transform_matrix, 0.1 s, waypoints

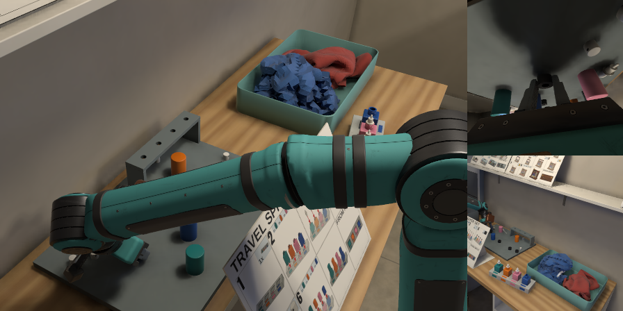R 622 210 40, 9 -54 -84, 99 17 0, 28. Base. Camera 78 595 824, 48 -61 -63, -75 -65 5
matrix: -0.141 0.986 0.093 0.622 0.827 0.169 -0.536 0.210 -0.544 0.001 -0.839 0.040; gripper: 0.028
base: 0.000 0.000 0.000

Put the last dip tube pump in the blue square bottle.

matrix: -0.154 0.983 0.103 0.622 0.825 0.185 -0.534 0.210 -0.544 0.003 -0.839 0.034; gripper: 0.022
